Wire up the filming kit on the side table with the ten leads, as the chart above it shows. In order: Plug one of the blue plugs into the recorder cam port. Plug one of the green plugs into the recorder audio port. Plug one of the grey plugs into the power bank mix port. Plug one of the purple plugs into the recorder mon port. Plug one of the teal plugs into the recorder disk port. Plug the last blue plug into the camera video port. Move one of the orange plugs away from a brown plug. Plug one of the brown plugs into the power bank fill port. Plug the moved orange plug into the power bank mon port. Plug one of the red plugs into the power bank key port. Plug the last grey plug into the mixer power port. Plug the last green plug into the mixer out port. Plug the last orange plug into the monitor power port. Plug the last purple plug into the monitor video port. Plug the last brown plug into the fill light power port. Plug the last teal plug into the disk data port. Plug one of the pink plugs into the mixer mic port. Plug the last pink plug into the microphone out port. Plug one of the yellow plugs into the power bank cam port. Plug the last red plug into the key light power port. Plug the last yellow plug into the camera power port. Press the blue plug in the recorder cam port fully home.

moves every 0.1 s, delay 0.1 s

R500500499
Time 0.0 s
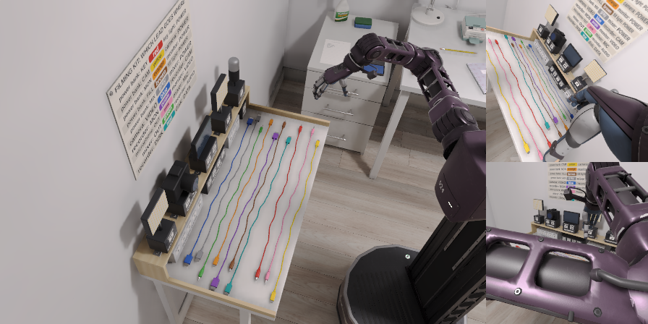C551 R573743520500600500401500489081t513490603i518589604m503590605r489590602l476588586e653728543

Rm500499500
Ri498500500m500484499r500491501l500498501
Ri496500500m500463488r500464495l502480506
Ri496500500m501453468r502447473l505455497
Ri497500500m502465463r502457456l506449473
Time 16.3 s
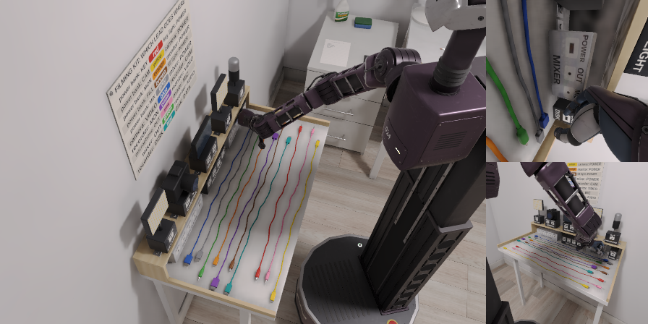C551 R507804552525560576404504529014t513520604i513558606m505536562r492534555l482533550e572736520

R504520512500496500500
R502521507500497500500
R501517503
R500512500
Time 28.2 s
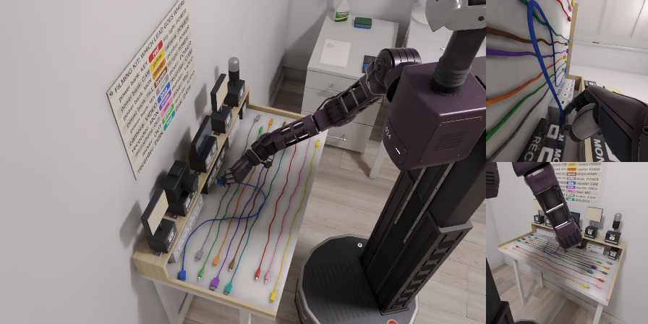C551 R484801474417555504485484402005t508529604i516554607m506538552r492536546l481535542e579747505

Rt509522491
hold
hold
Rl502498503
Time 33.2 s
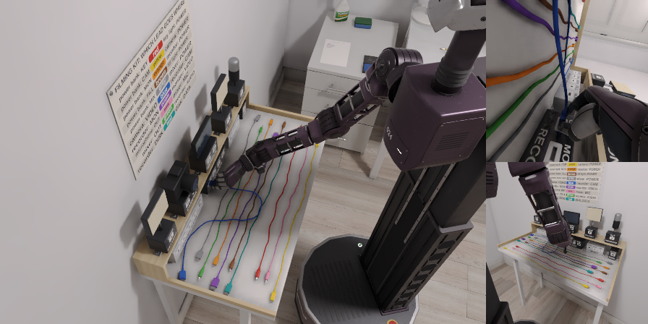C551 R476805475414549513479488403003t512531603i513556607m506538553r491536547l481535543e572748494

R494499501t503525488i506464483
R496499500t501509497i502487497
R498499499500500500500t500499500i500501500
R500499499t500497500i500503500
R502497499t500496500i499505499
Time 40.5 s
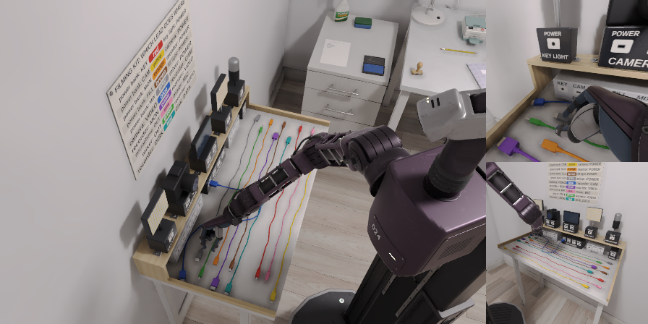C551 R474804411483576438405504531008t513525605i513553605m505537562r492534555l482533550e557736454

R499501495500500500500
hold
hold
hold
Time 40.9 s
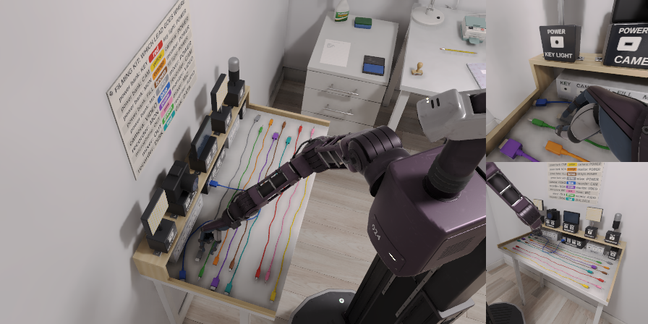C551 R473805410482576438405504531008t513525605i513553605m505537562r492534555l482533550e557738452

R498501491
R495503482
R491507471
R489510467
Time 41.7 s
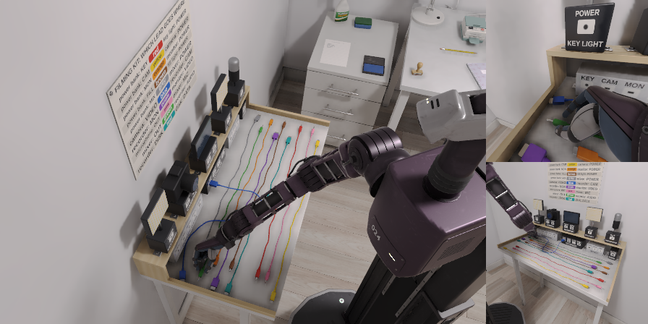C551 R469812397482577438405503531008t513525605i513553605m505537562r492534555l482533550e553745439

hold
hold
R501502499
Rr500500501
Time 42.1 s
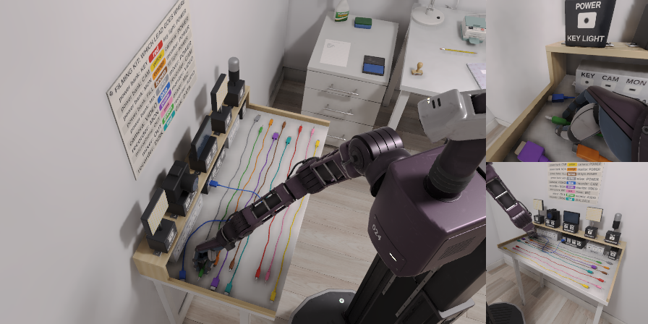C551 R469813397482577439405503531008t513524605i513553605m505537562r492533555l482533550e552745438

hold
Rt500505500i500496500
hold
Rt500505500i500496500
Rt499505500i500496500
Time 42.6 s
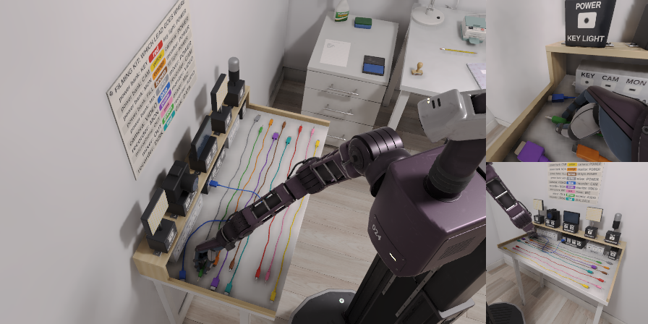C551 R469813397482577439405503531003t513528605i513550605m505537562r492533555l482533550e552745438

Rt499502499i500499499
Rt500509497i501492497m500500499r500501499
Rt501517493i503484493m500500497r500500498l500500498
Rt502521491i504481491r500500497l501500498
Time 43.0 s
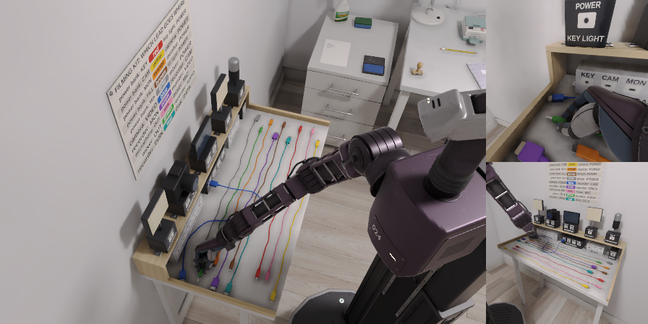C551 R469813397482577439405503531000t513530604i513549605m505537561r491534555l482533549e552745438

Rt502519492m500500497
Rm500500497r500500498l501500498
Rr500500498
Rm500500498r500500498l501498500
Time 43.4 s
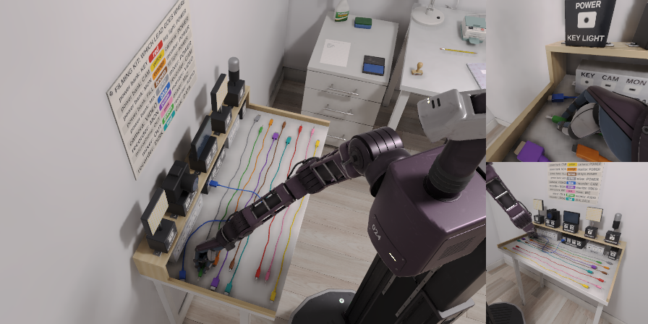C551 R469814397482577439405503531000t513531604i513549605m505537557r492533552l482533547e552745438

Ri502488496
hold
Rl502499501
hold
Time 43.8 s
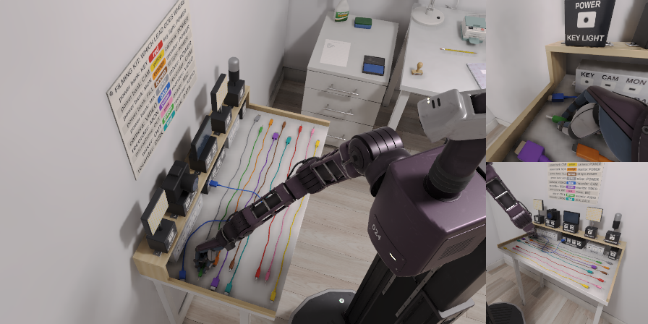C551 R469813397482577438405503531000t513531604i513549605m505537556r492533551l483531547e552745438

hold
hold
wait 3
R500497499
R501493500
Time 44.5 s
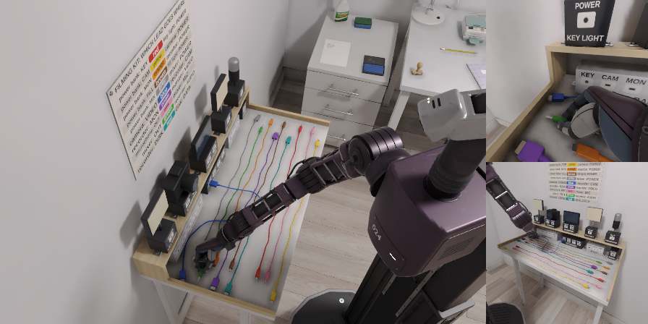C551 R469813397482577438405503531000t513532604i513550605m505537556r492533551l484531548e552745438

R502484505500502500500l499499501
R506477514500505500500
R512471529500512500500
R517470543500519501500
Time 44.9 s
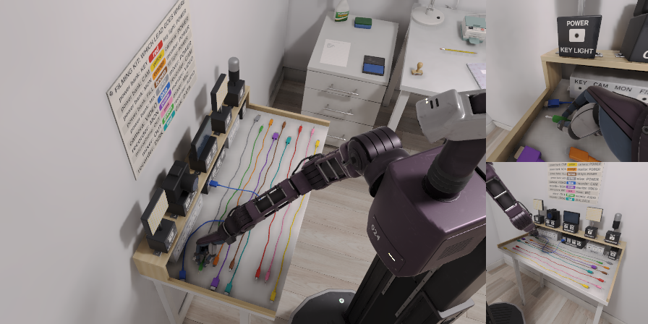C551 R471805403478577440408504539000t513533603i513551606m505537556r492533551l482530548e561745442

R520472553500525501500
R521476557500529501500i502487495
R522482559501533501500e542510476
R522488560501535500500
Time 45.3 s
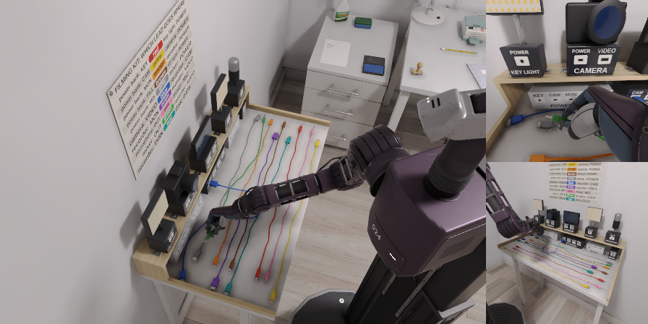C551 R479795427456577453429503571000t513533603i513551606m505537556r492533551l482530548e580748438

R522494558501535500500e522510467
R521499556501535500500e512507478
R521502556501535500500e505502493
R520504558501535500500e498499504
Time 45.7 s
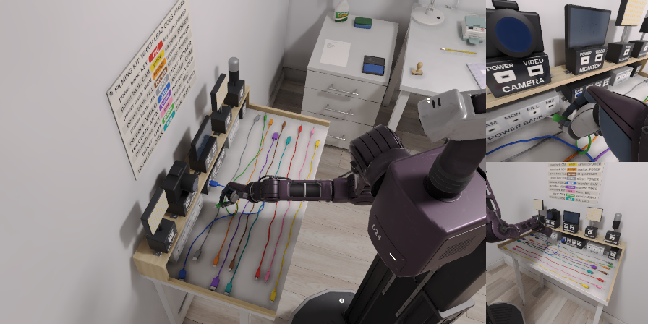C551 R486793448441577476465502594000t513534603i513552606m505537556r492533551l482530548e587750430

R520505560502534500500e492501501
R519507560502532500500e486504495
R517511559501529500500e480504496
R513515556500525500500
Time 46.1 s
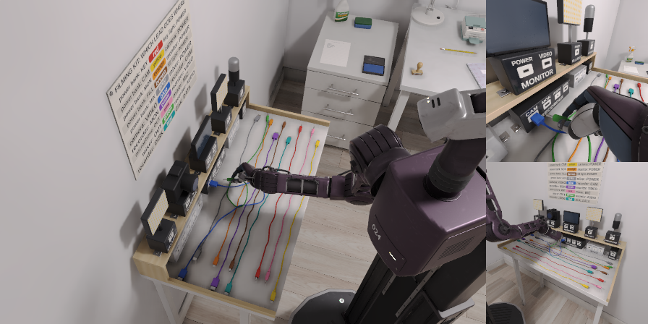C551 R494796477437577509514501599000t514534603i513552606m505537556r492533551l482530548e583751430

R503518544500517500500
R493519529501509500500
R490514515501504500500
R493507505
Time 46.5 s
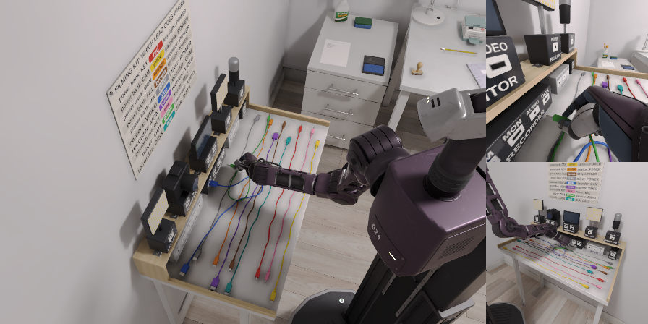C551 R493803492439577519530500595000t514534603i513552606m505537556r492533551l482530548e572751432

R497503500
hold
hold
hold
hold
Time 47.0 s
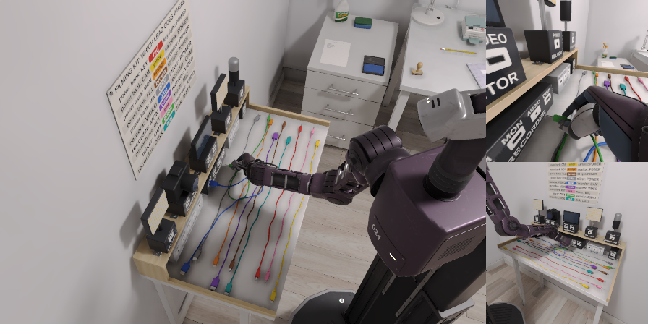C551 R492804492439577520531500595000t514534603i513552606m505537556r492533551l482530548e570751432

R493501500500503499500
R487502501500506499500
R486501501500505499500
R489500501500503500500
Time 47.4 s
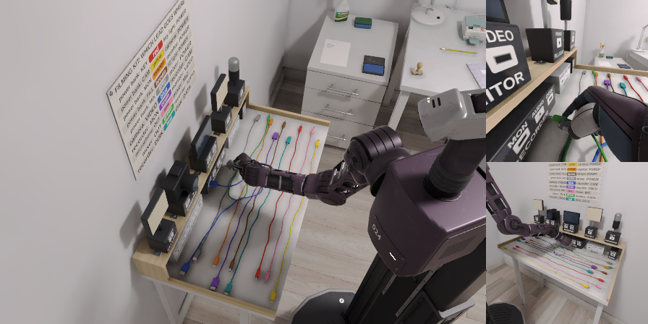C551 R489805492441577523536500593000t514534603i513552606m505537556r492533551l482530548e564751431

R493500501
R494500501
R494499501
R495499501
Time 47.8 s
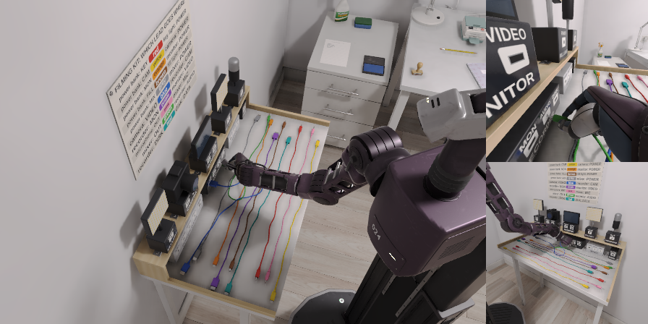C551 R486805493441577523537500593000t514534603i513552606m505537556r492533551l482530548e560750431

R496499500
hold
hold
hold
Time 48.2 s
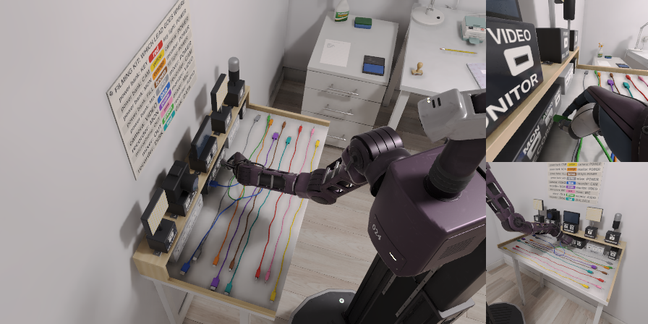C551 R485805494441577523537500593000t513534603i513552606m505537556r492533551l482530548e559750431

hold
R498499498497503501500t500499500i501494498m500500506r500501505l500503502
R497498499494507502500t501510496i503483494m500500504r500501503l500503501
R495498499493509503500t503521490i505474488m500500501r500501500l501502499
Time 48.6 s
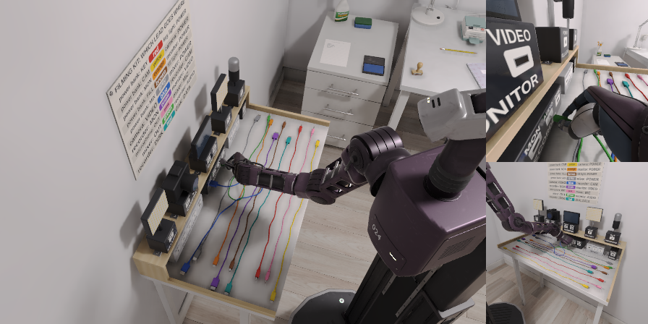C551 R485805493441577523541504591000t513533603i513552605m505537560r492534554l482532550e557749431

R494499499493508502500t504526487i506472486m500500497
R493498500494506502500r500500498l501500498
R493498500495505502500m500500497r500500498l500500498
R491498500497504502500r500500498l500500498
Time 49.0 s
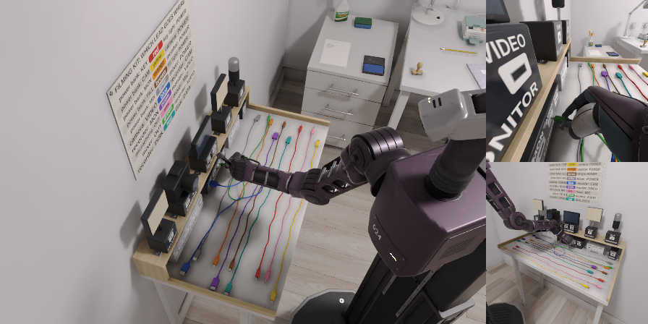C551 R484804494442578522550513586000t510534603i513551605m506537557r492534551l483532547e554748431

R491498500497503502500m500500497r500500498l500500498
R491498500
Rt509523488m500500498r500501498l500501498
hold
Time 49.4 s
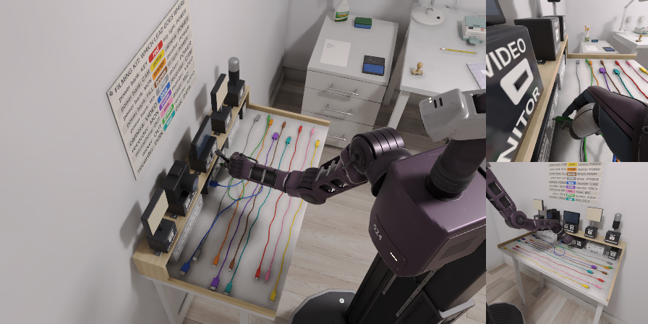C551 R483804494442578522553516583000t508536602i513552605m506537554r492534549l482533545e552748431

hold
Rm500501499r500501499l500501499
hold
R496499499
R499500499t511522488r499501499l500501499
R501501499500500500500
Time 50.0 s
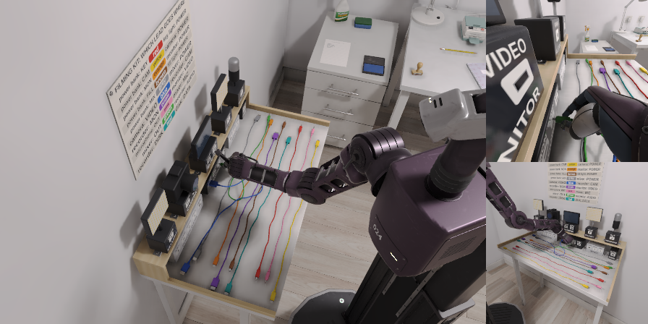C551 R483804494441578522552516584000t510535602i513552605m506538553r492536547l482534543e552748430

R502501499
R502500499
hold
Rt508518492i504478491m500500499
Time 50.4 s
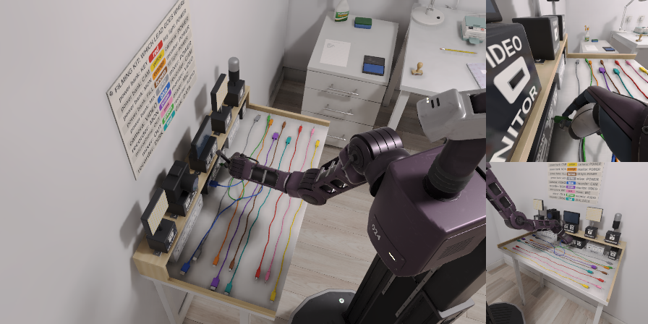C551 R484805494441578522553516584000t511535603i513552605m506538553r491536547l481535543e553748430

Rt508510497i502487496
hold
Rt507511496
R500500499t507514494i502484494
R501500500t507517492i503482492
Rt507520491i504479491
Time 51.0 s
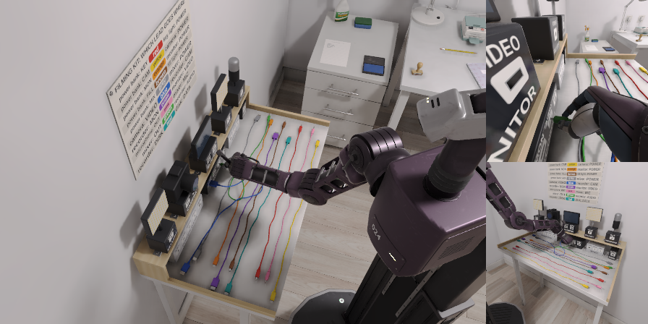C551 R484805494441578522552516584000t513534603i513552606m506538552r491536547l481535543e553748430

Rt507522489i505477490
Rt507525487i505475488
Rt507526486i505474487
hold
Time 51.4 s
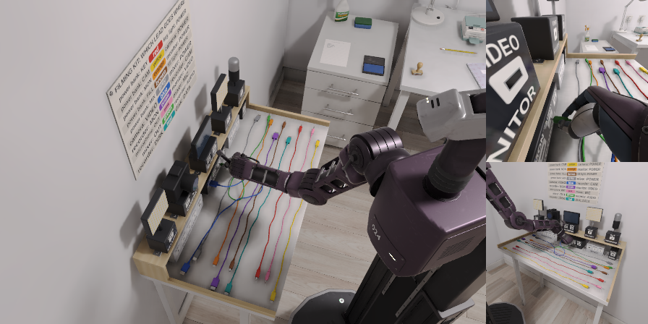C551 R484805494441578522552516584000t513534603i513551605m506538552r491536547l481535543e553748430

Rt506521490i504478491
Rt502508497i500491497
Rt500499500i500501500
Rt500497500i500503500
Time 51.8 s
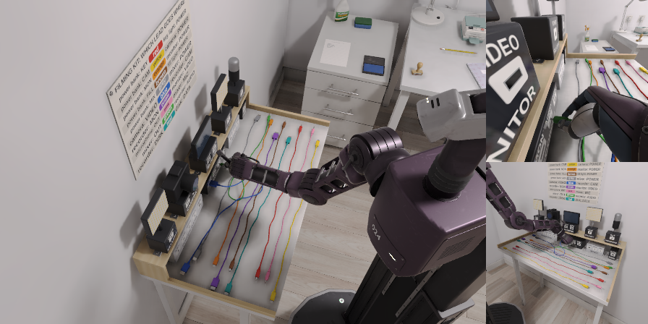C551 R484805494441578522552516584000t513533603i513552606m506538552r491536547l481535543e553748430

Rt501497500
hold
hold
Rt500498500i500499499m500499502r500500501l500500501
R500499499501499500500t500496501i500499500m500499505r500499504l500499503
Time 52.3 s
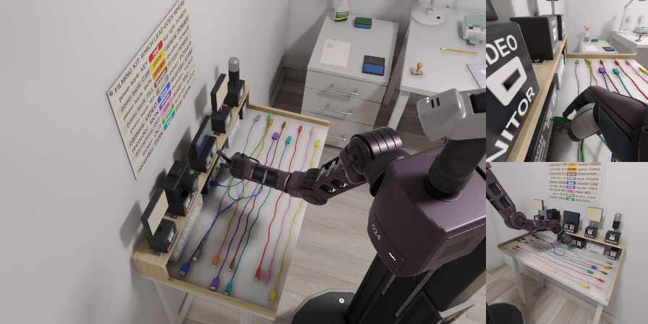C551 R484805494442578522553516583004t513530603i513554605m506538552r491536547l481535543e553748430

R503500498503495500500m500498506r501497504l500499502
R506501498505491499500m500500503e515502505
R507502497507489499500m500500502r500499503l500500501e518502505
R508502498508489499500m500500502r500500502e518502504
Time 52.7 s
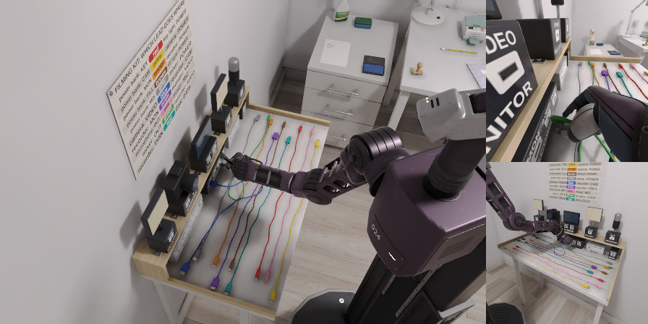C551 R486805494441578521546511588006t513526604i513554606m506536557r492533551l481534545e557749431

R508503497508488498500t500499500r500500502l501498503
R507502497507489498500m500500502r500500502
R505501498505493499500m500500502l501499503
Rr500500502
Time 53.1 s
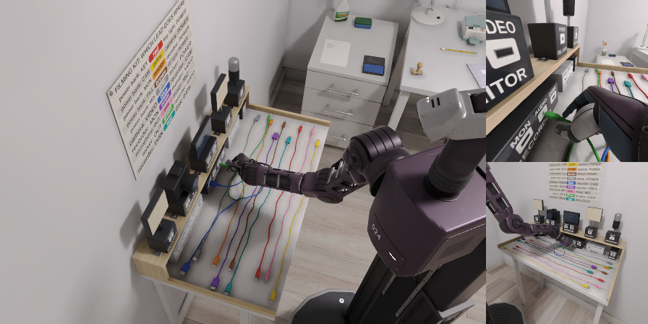C551 R489806493439577520531500595007t513525604i513554606m506536560r492533554l482532548e565750432

Rm499500502
hold
Rm500501501l500500501
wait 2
R498498500t499504500i500494500
R496497501
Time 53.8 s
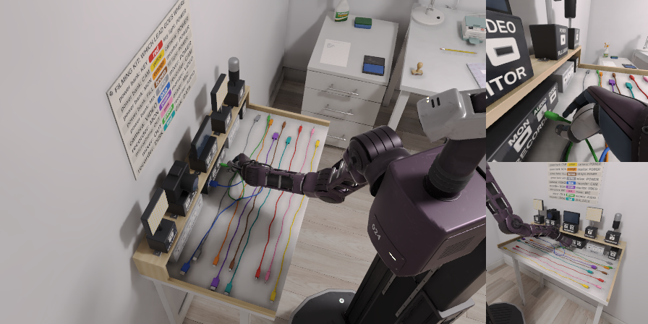C551 R489806493439577520531500595007t513525604i513553606m506537562r492533555l482532550e565750432

Rt500504500i501493499
Rt500504500i501493499
R500499499t500504500i500499500
Rt501506498i501493497l500500499
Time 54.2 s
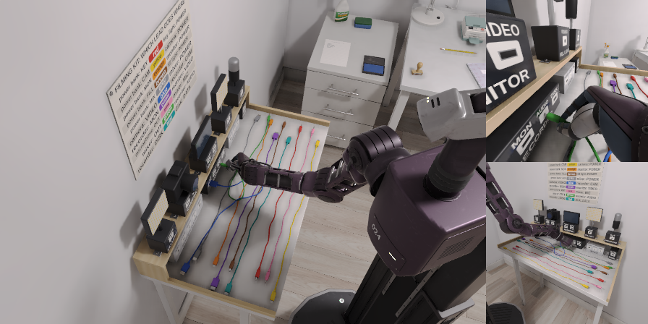C551 R488806494439577520531500595000t512529605i513547606m506537562r492533555l482532550e564750433

Rt502512495i503486494m500500497r500500498l501500498
Rt503517493i504481491
Rt502517493i503482492r500500497l501500498
Rt502518492i504480490m500500497l501500498
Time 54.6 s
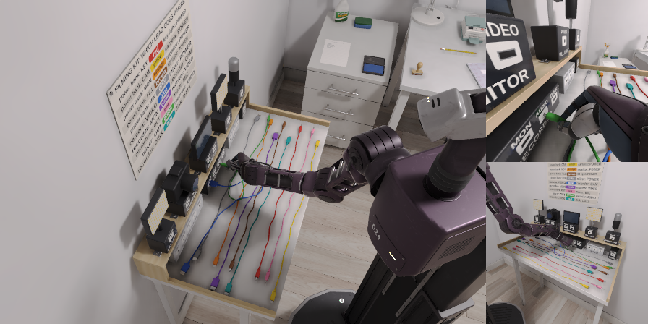C551 R488806494439577520531500595000t513532604i514546605m506537560r492533554l483532549e564750433

Rt501516494i503483493r500500498
Rt502515494l502498501
Rl501498501
Ri503483492
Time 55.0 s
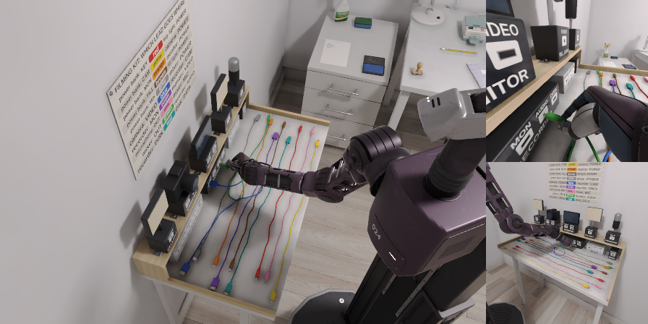C551 R488806494439577520531500595000t513532604i514545605m506537557r492533552l484531548e564750433

hold
hold
hold
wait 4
R497499499497504501500
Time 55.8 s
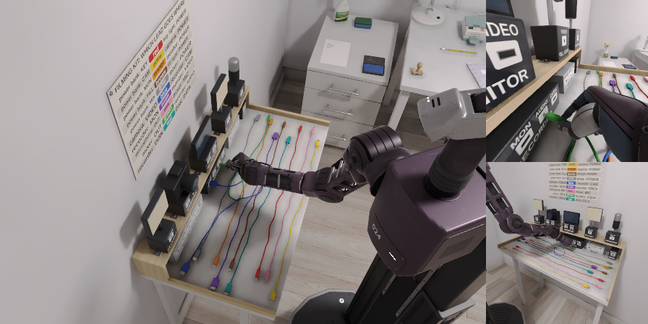C551 R488806494439577520531500595000t513532604i514545605m506537557r492533552l484530548e564750433

R496500500494509502500
R494500501493511503500
R492499501494510503500
R493499500496507502500
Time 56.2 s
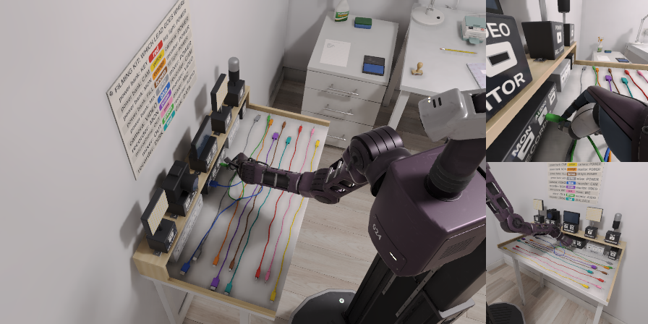C551 R488806494439577521540507591000t512532604i514545605m506537557r492533552l484530548e561750432

hold
hold
hold
hold
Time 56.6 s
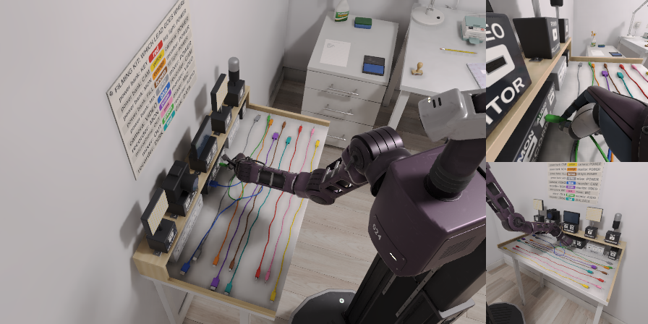C551 R487806494440577522545511588000t511533603i514545605m506537557r492533552l484530548e558749431

R495498500499503501500
R494498500497505501500
R493499501496507501500
R492499501496506502500
R493498500498504501500
